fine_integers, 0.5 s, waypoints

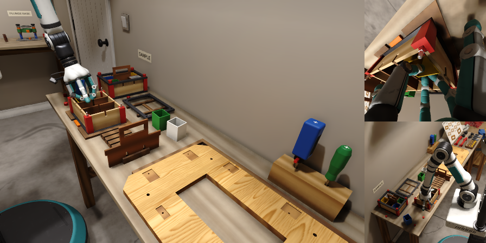R 427 -108 75, 15 -37 -92, 98 -8 20, 13, tips 0 -15 146, 106 -34 135, 9 11 147, -9 11 147, -105 -34 135. Base. Camera 19 -942 484, 68 53 -51, 64 -77 7
42655,-10797,7508,20573,18201,-1847,1277,0,-1475,14596,10622,-3438,13498,875,1123,14663,-857,1126,14692,-10528,-3399,13529,0,0,0

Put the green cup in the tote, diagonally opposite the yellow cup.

45064,-15041,12850,20887,18257,-2104,1269,0,-1366,14609,11294,-3639,12905,870,1169,14684,-942,1229,14722,-11184,-3649,12972,1,1,0
